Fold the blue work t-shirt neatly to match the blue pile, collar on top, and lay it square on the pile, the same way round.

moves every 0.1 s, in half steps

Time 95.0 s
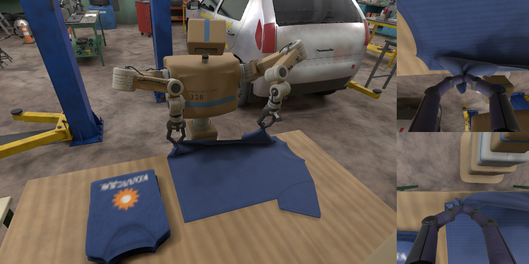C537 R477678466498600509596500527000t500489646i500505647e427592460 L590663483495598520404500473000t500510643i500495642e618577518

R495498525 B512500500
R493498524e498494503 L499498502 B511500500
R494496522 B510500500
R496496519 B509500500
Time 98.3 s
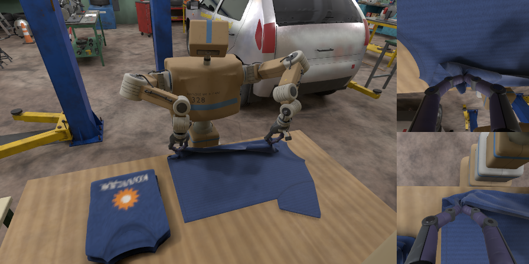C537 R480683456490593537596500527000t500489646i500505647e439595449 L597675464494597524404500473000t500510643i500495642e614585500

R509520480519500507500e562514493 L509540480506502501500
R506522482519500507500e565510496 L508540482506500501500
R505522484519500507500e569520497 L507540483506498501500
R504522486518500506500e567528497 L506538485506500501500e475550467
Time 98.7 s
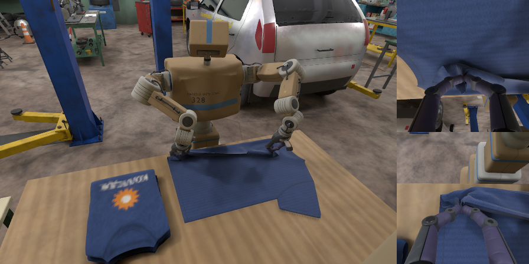C537 R481688453486586550596500527000t500489646i500505647e451598448 L599684460492595529404500473000t500510643i500495642e609592493

R503522488516500505500 L504536489505500503500
R503520490514500504500 L504534493503500502500
R503516495512500503500 L503528495503500499500
R502512497508500502500 L502522497503500499500
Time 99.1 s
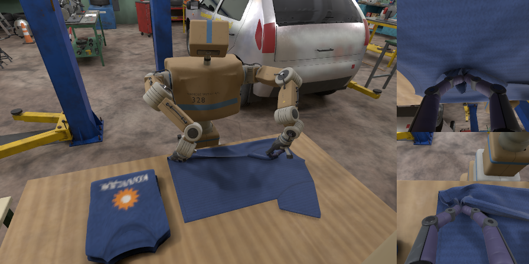C537 R482692450484580558596500527000t500489646i500505647e462604448 L600691458491594532404500473000t500510643i500495642e606600489

R500506500503500502500 L500512500
R499502502
hold
hold
hold
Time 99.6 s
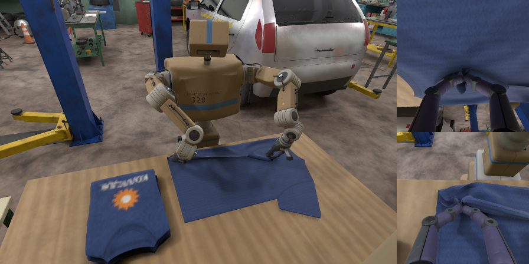C537 R482693450483579559596500527000t500489646i500505647e465605448 L600692458491594533404500473000t500510643i500495642e605602488

hold
R500498504 L500496504
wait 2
L500498504
hold
R499498502
R501498498 L499498506
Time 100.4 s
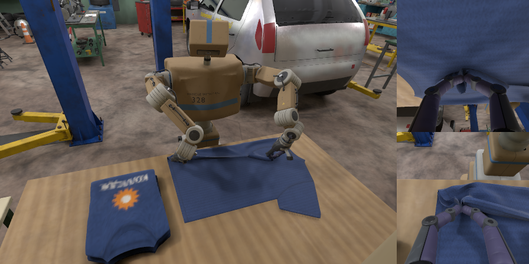C537 R482693450483579559596500527000t500489646i500505647e465605448 L600692458491594533404500473000t500511643i500495642e605602488

R501498494 L499498506502500501500
R502498489 L499498506
R502498485e537528508 L498498508
R501498487e540536507 L499496509502500501500
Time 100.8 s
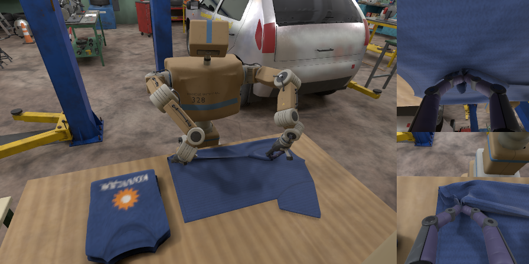C537 R483693447483579559596500527000t500489646i500505647e469607449 L600692458490594533404500473000t500510643i500495642e605602488

R501500494e536538510
Re524524507 L499498506
R500498504 L497498505
hold
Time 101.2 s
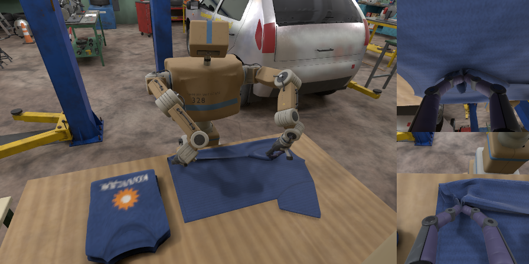C537 R483693445483579559596500527000t500489646i500505647e473612450 L600692459490593534404500473000t500510643i500495642e605602488

hold
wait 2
Rt500526485i500465474 Lt500481490i500525485
Rt500509494i500486490 Lt500496497i500507496
Rt500488499i500515499 Lt500514502i500483504
